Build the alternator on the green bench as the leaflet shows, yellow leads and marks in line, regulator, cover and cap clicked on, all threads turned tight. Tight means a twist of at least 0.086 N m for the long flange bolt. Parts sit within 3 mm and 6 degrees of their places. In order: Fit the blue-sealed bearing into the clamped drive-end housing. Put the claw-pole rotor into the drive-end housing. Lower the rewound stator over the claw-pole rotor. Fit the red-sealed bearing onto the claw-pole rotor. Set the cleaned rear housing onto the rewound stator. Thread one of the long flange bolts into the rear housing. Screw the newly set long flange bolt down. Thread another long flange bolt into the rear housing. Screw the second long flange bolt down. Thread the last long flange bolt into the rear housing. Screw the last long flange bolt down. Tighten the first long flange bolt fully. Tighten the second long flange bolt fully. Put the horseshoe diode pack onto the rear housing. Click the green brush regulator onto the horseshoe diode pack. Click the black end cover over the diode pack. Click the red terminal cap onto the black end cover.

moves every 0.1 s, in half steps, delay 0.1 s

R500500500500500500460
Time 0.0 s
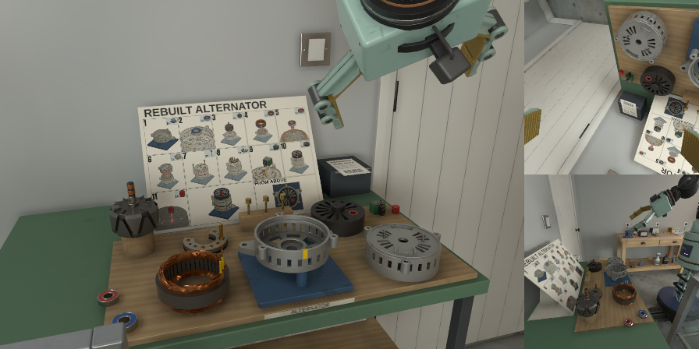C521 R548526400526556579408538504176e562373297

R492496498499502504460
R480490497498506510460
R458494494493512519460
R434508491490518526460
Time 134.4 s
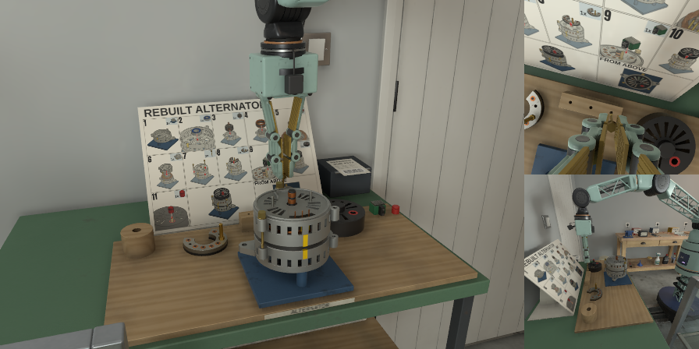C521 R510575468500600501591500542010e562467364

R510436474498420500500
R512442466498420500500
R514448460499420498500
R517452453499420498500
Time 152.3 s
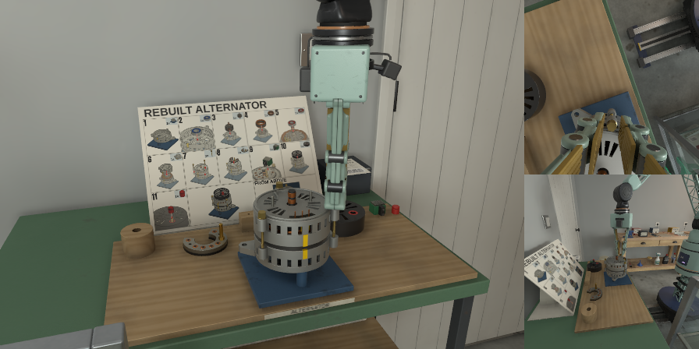C521 R529569414500600500485500401022e574414332

R500498500500420500500
R500500500500420500500
R500502500498420500500
R500500500498420500500
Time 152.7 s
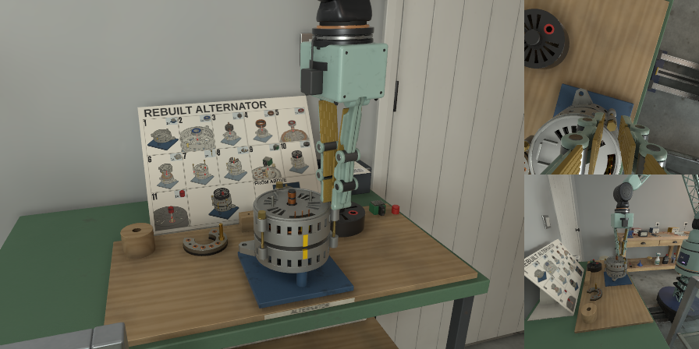C521 R529569414500600500546500411022e574414331

R500500500500420502500
R500500498500422502500
R500500500500420500500
R500500500500420500500
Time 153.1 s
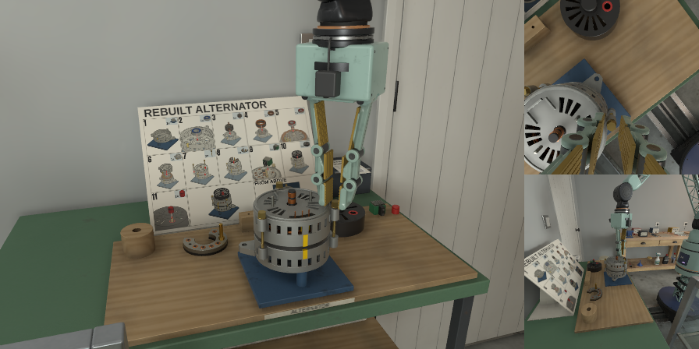C521 R530569414500600500589500454022e574414332

R500500500500420500500
R500500500500420500500
R500500500500420500500
R500500500500422500500
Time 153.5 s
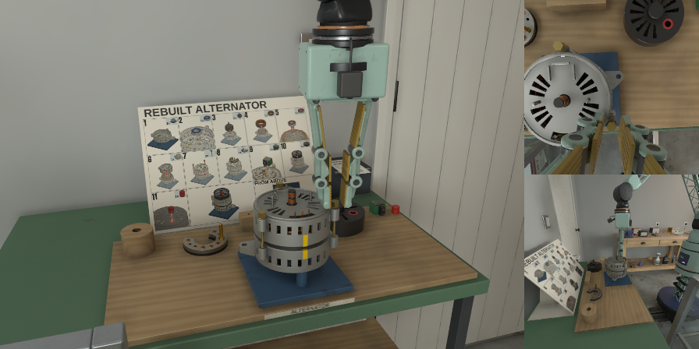C521 R529569414500600500599500514022e574414331

R500500500500420500500
R500500500500420500500
R500500500500420500500
R500500500498420500500
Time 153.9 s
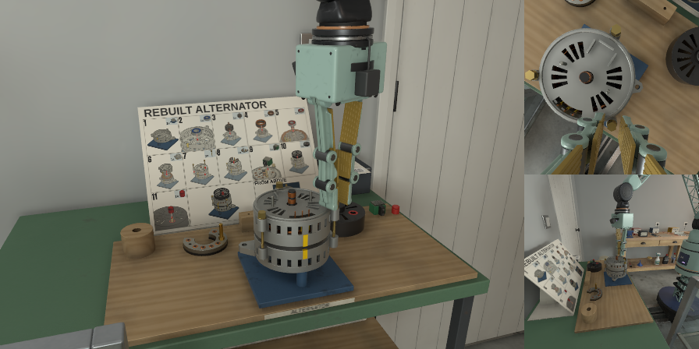C521 R529569414500600500572500569022e574414331

R500500500498420500500
R500500500500422502500
R500500500500422502500
R500500500500420500500
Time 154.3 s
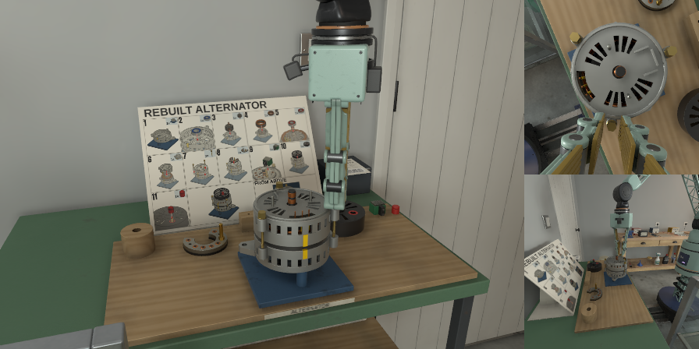C521 R529569414500600499519500598022e574414332

R500500500500420500500
R500500500500420500500
R500500500500420500500
R500500500500420500500
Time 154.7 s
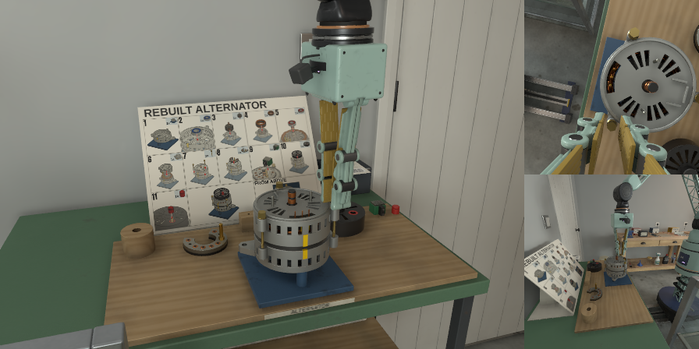C521 R530569414500600500459501591022e574414332

R500500500500420500500
R500500500500420502500
R500500500500428502500
R502500500500458500500
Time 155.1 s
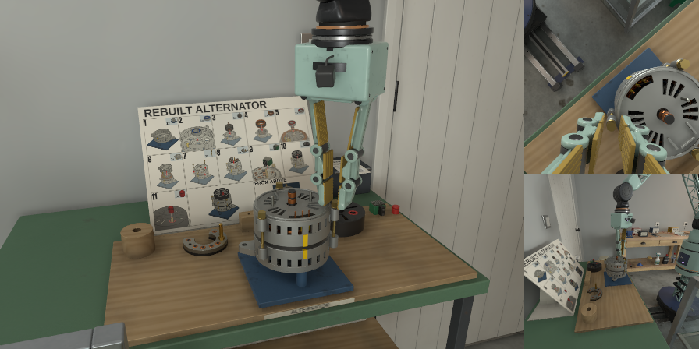C521 R529569414500600500413500550022e574414332

hold
hold
hold
R498500500500502500478
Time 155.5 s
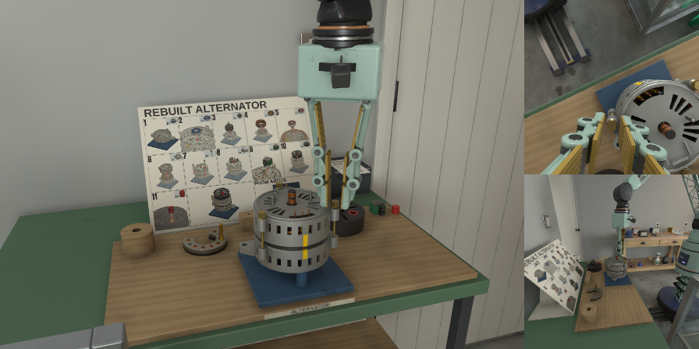C521 R530569414500600500405500533022e574414332

hold
R500500500500500500500
hold
hold
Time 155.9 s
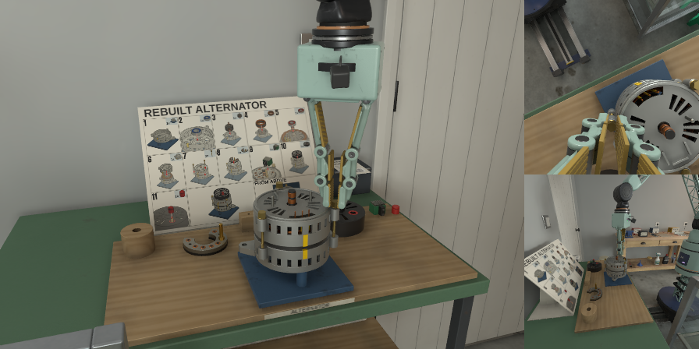C521 R529569414500600500406500533011e574414332

hold
R500500500500508500500
R500500500500538500500
R500500500500566500500
R500500500500578500500
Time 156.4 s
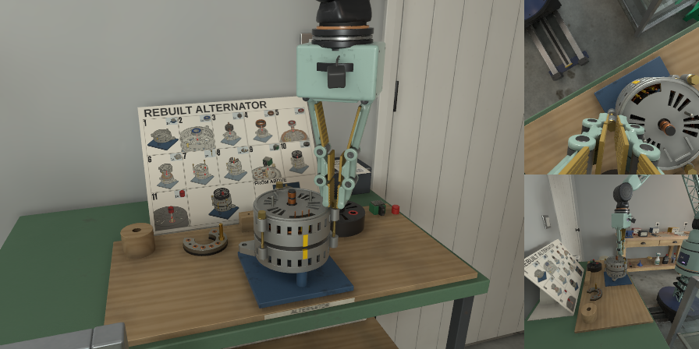C521 R529569414500600500411500545010e574414332

R500500500500580500500
R500500500500580500500
R500500500500580500500
R500500500500580498500
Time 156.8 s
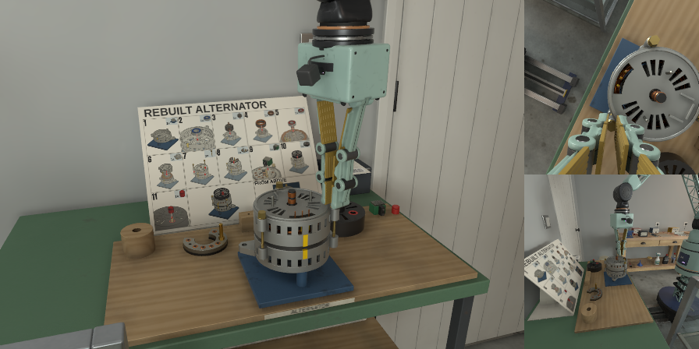C521 R529569414500600499453500588010e574414332

R500500500500580498500
R500500500500580500500
R500500500500580500500
R500500500500580500500
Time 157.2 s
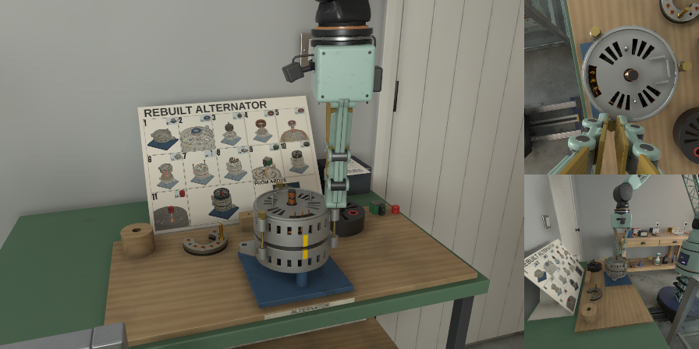C521 R529569414500600500513500599010e574414332

R500500500500580500500
R500500500500580500500
R500500500500580500500
R500500500500580500500
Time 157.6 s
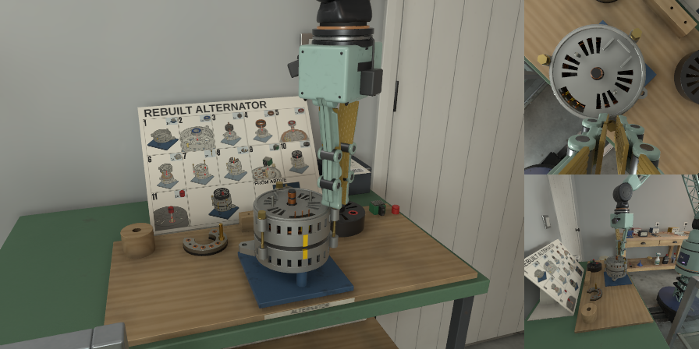C521 R529569414500600499568500573010e574414332

R500500500500580498500
R500500500500580498500
R500500500500580500500
R500500500500578500500
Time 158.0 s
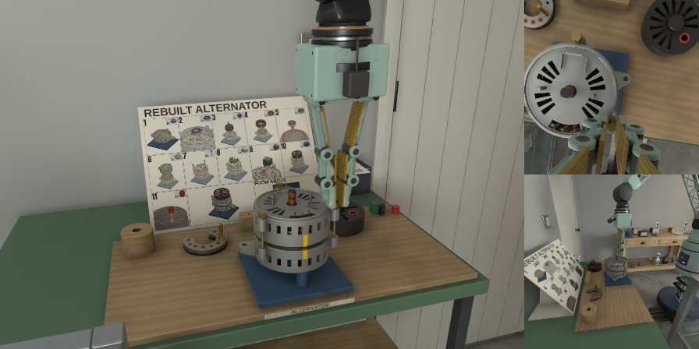C521 R529569414501600500598499520010e574414332

R500500500500578500500
R500500500500580500500
R500500500500580500500
R500500500500580500500
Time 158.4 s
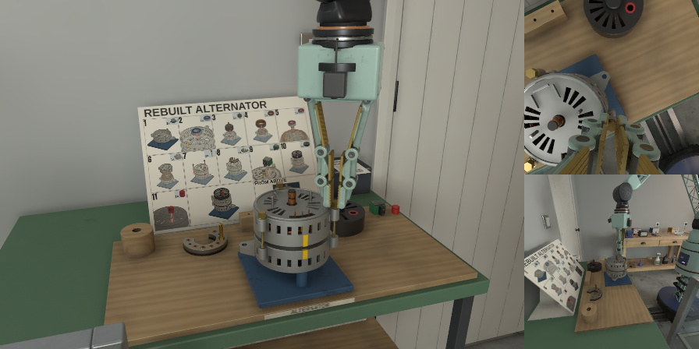C521 R529569414500600499592500460010e574414332

R500500500500580498500
R500500500500580498500
R500500500500580500500
R500500500502580500500
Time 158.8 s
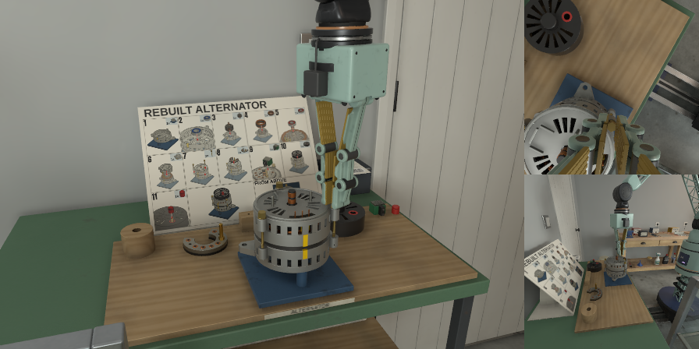C521 R529569414501600499551499414010e574414332

R500500500502580500500
R500500500500580500500
R500500500500580500500
R500500500500580500500
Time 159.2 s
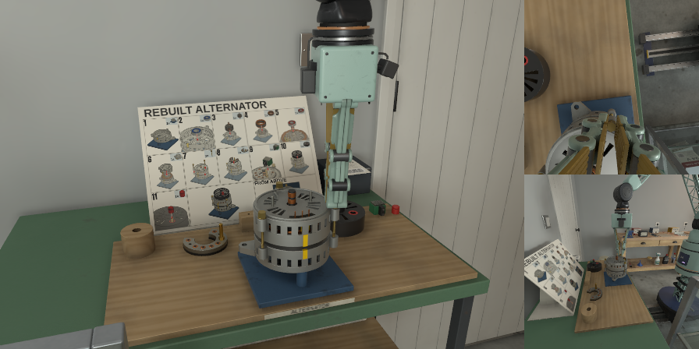C521 R530570414500600500491500400010e574414332

R500500500500580500500
R500500500500580500500
R500500500500566500500
R500500500500536500500
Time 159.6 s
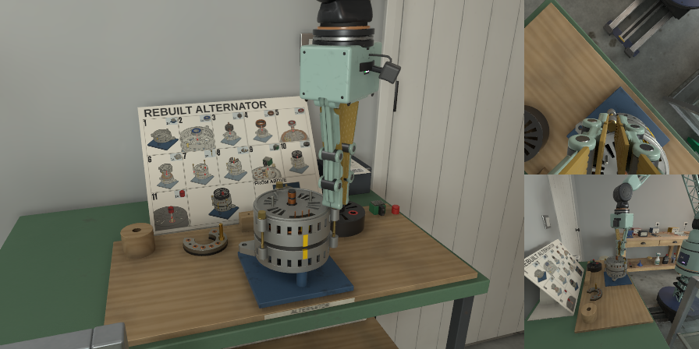C521 R530570414500600499435500424010e574414332

hold
hold
R500500500500500500511
hold
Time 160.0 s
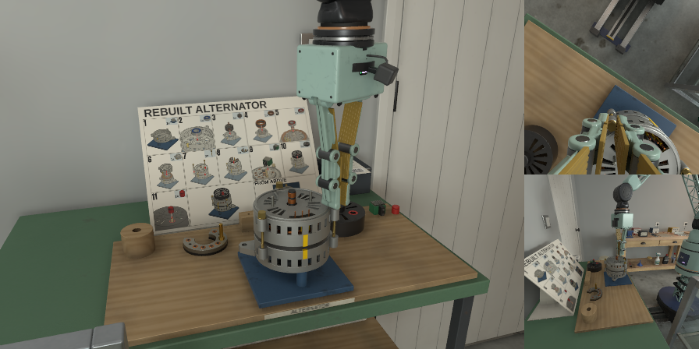C521 R530570414500600499424500435010e575414332

hold
hold
R500500500500496500500
R500500500500472500500
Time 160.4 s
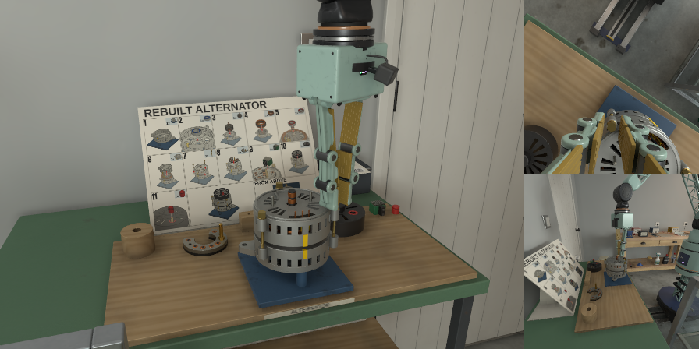C521 R530570414500600499424500435022e575414332

R500500500500440500500
R500500500500422500500
R500500500500420500500
R500498500500420500500
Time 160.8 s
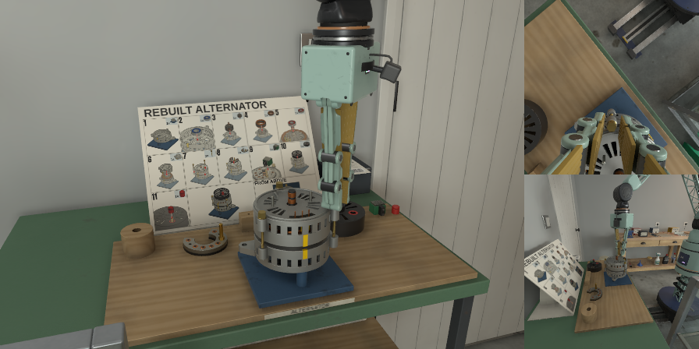C521 R530570414500600500454500411022e574414332

R500498500500420500500
R500500500500420500500
R500500500500420500500
R500500500500420500500
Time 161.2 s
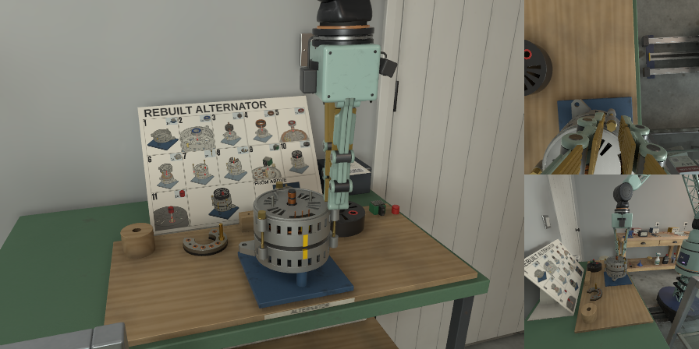C521 R530569414500600500514500401022e574414331

R500500500500420500500
R500500500498420500500
R500500500498420500500
R500500500500420502500
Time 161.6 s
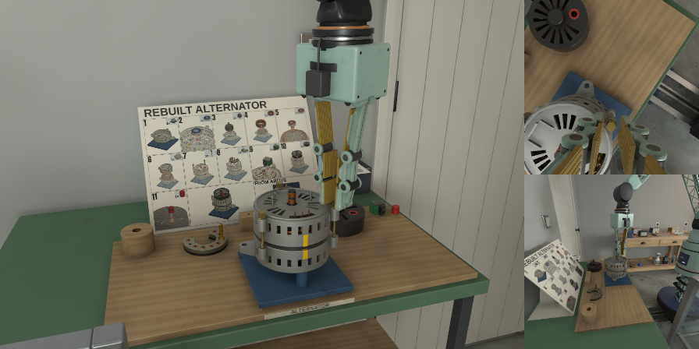C521 R530569414501600500569499428022e574414331

R500500500500422502500
R500500500500422500500
R500500500500420500500
R500500500500420500500
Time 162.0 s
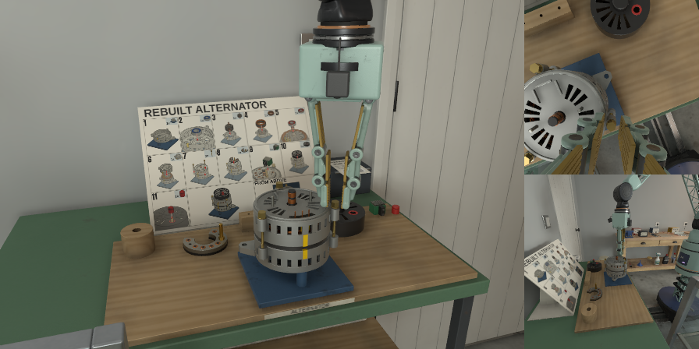C521 R529569414500600500598500481022e574414332

R500500500500420500500
R498502500500420500500
R500500500500420500500
R500500500500420500500
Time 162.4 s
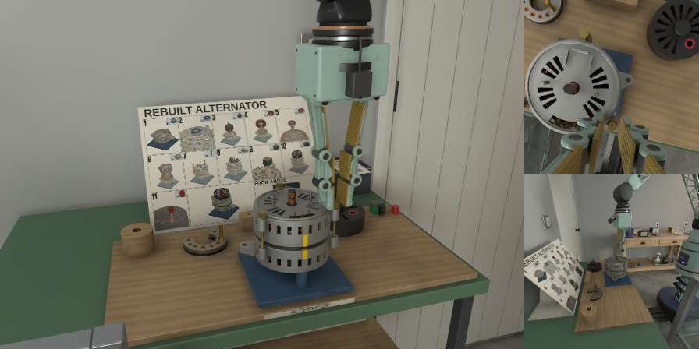C521 R529569414500600500591500542022e574414331

R500500500500420500500
R500500500500420500500
R500500500498420500500
R500500500498420500500
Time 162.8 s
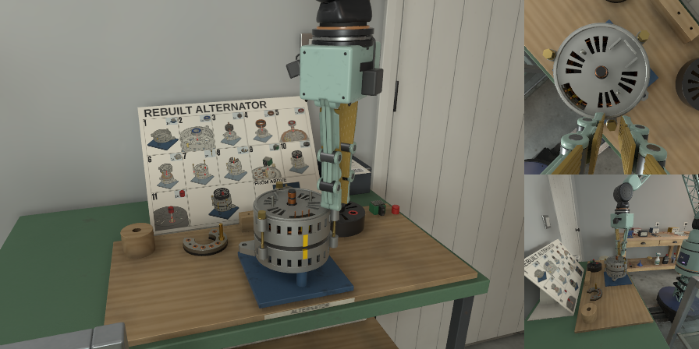C521 R529569414500600500550500587022e574414331

R500500500500420502500
R502500499500422502500
R502500500500422500500
R500500500500420500500
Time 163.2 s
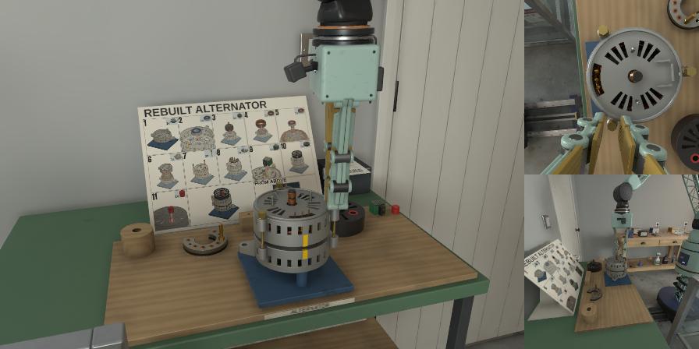C521 R530569414500600499490501600022e575414332

R498500500500420500500
R500500500500420500500
R500500500500420500500
R500500500500420502500
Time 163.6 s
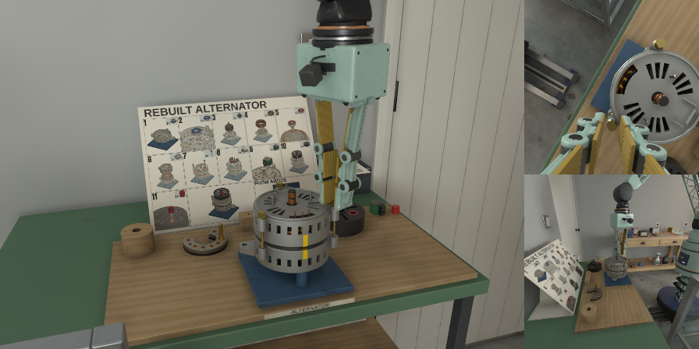C521 R529569414501600500434501575022e574414332

R500500500500426502500
R500500500500456500500
R500500500500486500500
hold
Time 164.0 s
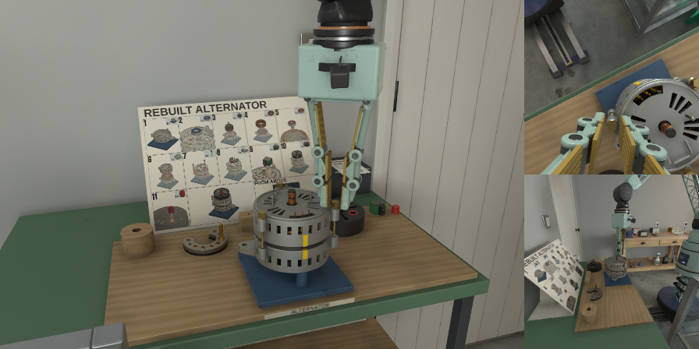C521 R530569414500600500406500534022e574414332

hold
R500500500500500500478
hold
hold
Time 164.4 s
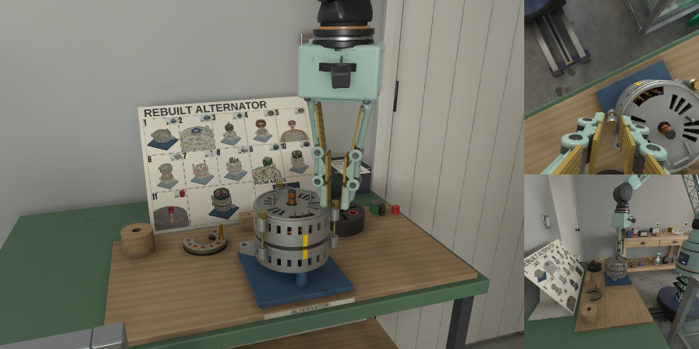C521 R530569414500600500406500533022e575414332

hold
hold
hold
R500498500500506500500
